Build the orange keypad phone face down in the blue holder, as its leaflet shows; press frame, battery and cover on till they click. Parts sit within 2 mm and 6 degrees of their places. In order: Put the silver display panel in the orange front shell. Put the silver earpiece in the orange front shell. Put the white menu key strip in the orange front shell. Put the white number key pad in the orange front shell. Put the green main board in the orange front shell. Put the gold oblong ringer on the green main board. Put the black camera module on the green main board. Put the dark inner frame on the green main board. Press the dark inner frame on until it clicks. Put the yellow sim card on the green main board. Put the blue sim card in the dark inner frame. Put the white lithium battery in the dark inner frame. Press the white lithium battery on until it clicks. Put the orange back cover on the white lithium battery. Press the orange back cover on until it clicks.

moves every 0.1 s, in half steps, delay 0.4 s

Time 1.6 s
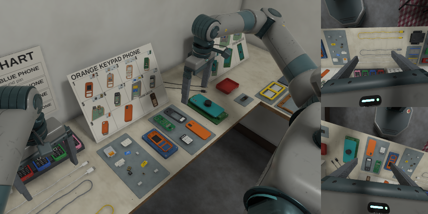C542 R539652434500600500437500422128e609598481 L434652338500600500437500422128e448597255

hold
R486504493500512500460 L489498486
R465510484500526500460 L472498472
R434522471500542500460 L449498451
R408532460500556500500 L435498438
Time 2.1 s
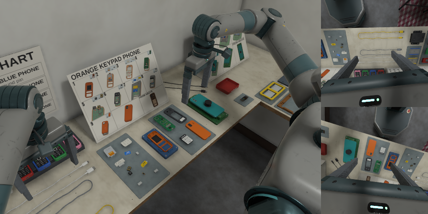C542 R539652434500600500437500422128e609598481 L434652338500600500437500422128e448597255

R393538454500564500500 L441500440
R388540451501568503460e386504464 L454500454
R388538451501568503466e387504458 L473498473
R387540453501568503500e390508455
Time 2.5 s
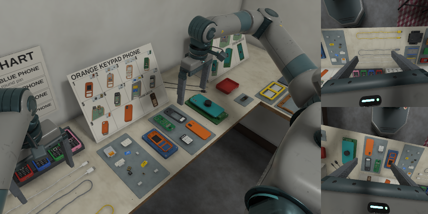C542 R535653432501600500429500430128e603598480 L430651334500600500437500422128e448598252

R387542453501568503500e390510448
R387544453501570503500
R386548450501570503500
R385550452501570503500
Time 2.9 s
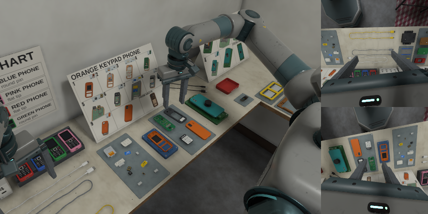C542 R517660424501600500408501461054e585598474 L421652326501600500437501422128e450600247

R385556452501570503500
R387560453501570503500
R385568452501568503500
R387572453501568503500
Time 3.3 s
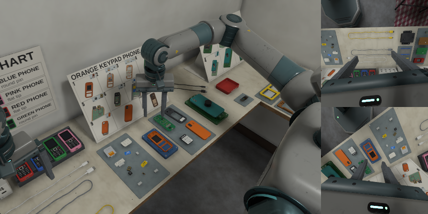C542 R498667417501600500400501499054e567600465 L421652326500600500437500422128e450600247

R390578455501570503500
R398578459502568505500
R416574466502558505500
R441564474501544503500
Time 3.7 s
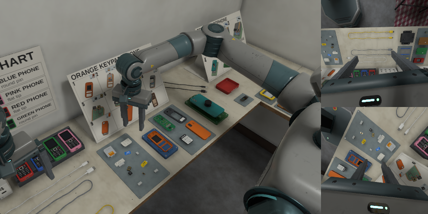C542 R479677409502600500407501537054e551605453 L421652326500600500437500422128e450600247

R466542487501528503500
hold
hold
hold
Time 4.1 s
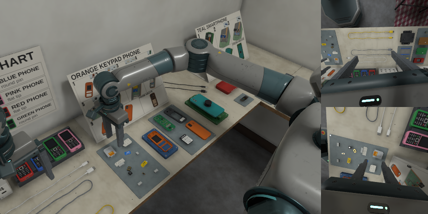C542 R462690402501600500427501568054e538614439 L421652326500600500437500422128e450600247

hold
L503498499
R503498499
hold
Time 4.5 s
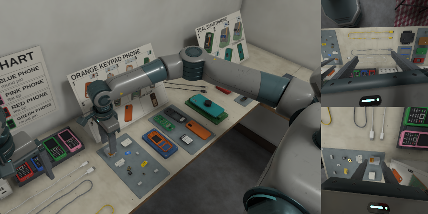C542 R457695400501600500436500577054e535617435 L421652326500600500437500422128e450600247

R505496498 L507496499
hold
R504496500
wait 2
R502510501
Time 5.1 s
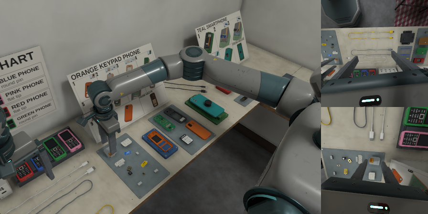C542 R457695400500600500436500577054e535617435 L421652326500600500437500422128e450600247

R499522502499500502500
R501534503
R501536503
R502528501
R503516499
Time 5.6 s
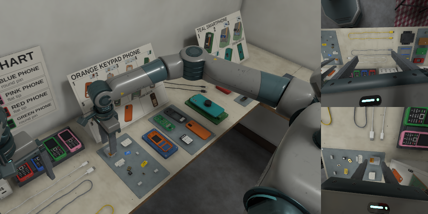C542 R458695400500600500436500577054e535617435 L421652325500600500437500422128e450600247

R503506499
hold
hold
hold
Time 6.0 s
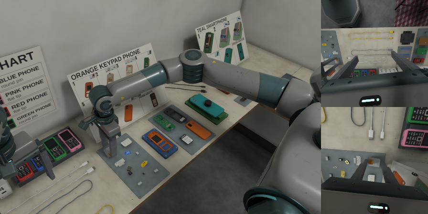C542 R457701400500600500436500577054e535621435 L421652325500600500437500422128e450600247

R503498499500500500487
hold
hold
hold
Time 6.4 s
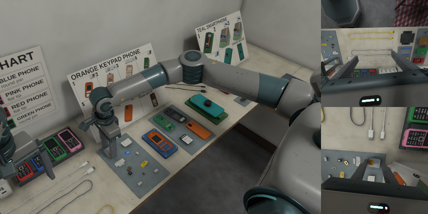C542 R457702400500600500436500577054e535621435 L421652325500600500437500422128e450600247

R503494499
R503486499
R513474505
R530464511500498500500
R558462523
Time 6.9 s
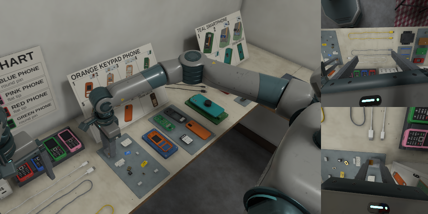C542 R457702400500600500436500577041e535621435 L421652325500600500437500422128e450600247

R586468533500496500500 L504496502
R609478542500496500500
R621486544498494499500
R625490546
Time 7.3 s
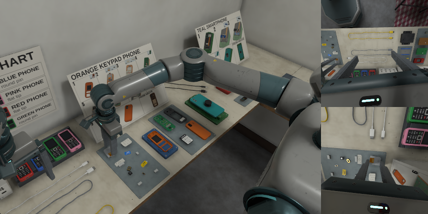C542 R460698401500600500436500577041e536620437 L421652325500600500437500422128e450600247

R625494546499496497500e588486579
R623498545501496498500 Le499494506
R619500543501494498500
R606502539
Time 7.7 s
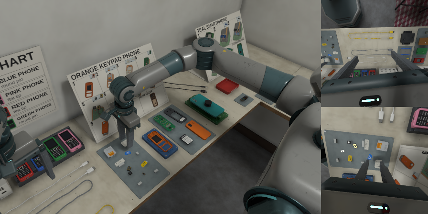C542 R476695408499600500434499575041e547616450 L421651326500600500437500422128e450600247

R584508530499496497500
R555508519
hold
R513502505
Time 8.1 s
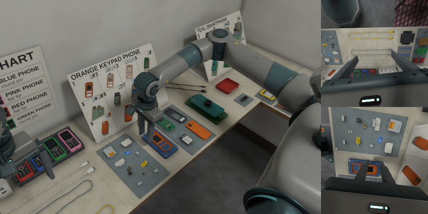C542 R495694415499600501432499573041e562613463 L421651326500600500437500422128e450600247

hold
hold
hold
R503498499500500500519
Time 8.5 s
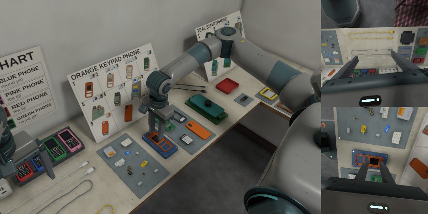C542 R504696418500600500431500572041e570613469 L421651326500600500437500422128e450599247

hold
hold
hold
hold
hold
